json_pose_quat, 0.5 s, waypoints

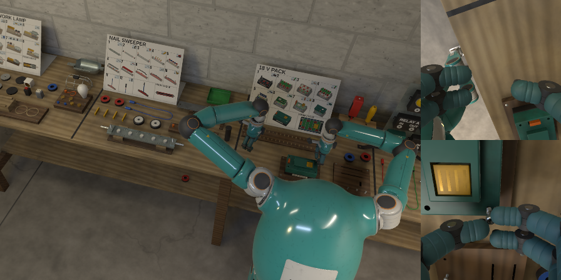R 414 -36 83, 0 0 -100, 100 6 0, 0, tips 0 -10 129, 12 8 131, -12 6 130. L 343 282 173, 0 0 -100, 93 -37 0, 33, tips 0 26 129, 12 -24 131, -12 -24 131. Base. Camera -786 299 1485, 64 10 -76, 22 -97 6
{"right": {"position": [0.414, -0.036, 0.083], "rotation": [0.000, -0.685, -0.729, -0.001], "gripper": 0.000, "thumb": [0.000, -0.010, 0.129], "index": [0.012, 0.008, 0.131], "middle": [-0.012, 0.006, 0.130]}, "left": {"position": [0.343, 0.282, 0.173], "rotation": [0.001, 0.827, 0.563, 0.001], "gripper": 0.033, "thumb": [0.000, 0.026, 0.129], "index": [0.012, -0.024, 0.131], "middle": [-0.012, -0.024, 0.131]}, "base": [0.000, 0.000, 0.000]}

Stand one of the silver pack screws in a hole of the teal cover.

{"right": {"position": [0.414, -0.037, 0.078], "thumb": [0.000, -0.009, 0.129], "index": [0.012, 0.006, 0.130]}, "left": {"rotation": [0.000, 0.826, 0.564, 0.000], "gripper": 0.034}}
